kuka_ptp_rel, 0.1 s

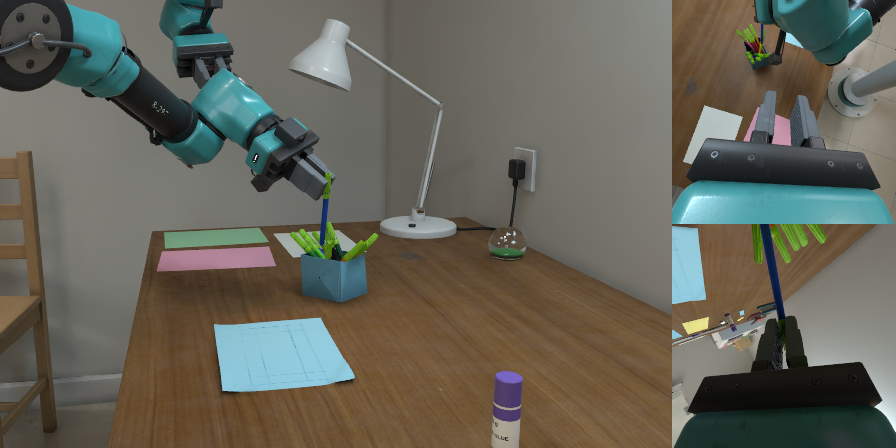R joints -34 81 50 -74 77 -44, 807 137 182, 52 -61 -60, 85 45 29, 8. L joints 16 49 39 30 97 73, 735 413 325, 5 -77 -63, -100 1 -9, 21. Camera 407 -750 327, 42 88 -21, 90 -43 0

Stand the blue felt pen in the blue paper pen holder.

R: PTP_REL {A1 0.01, A2 0.46, A3 -0.19, A4 -0.06, A5 -0.08, A6 0.25}
R: GRIP(0.4)
L: PTP_REL {A1 0.01, A2 0.04, A3 -0.07, A4 0.01, A5 0.04, A6 0.01}
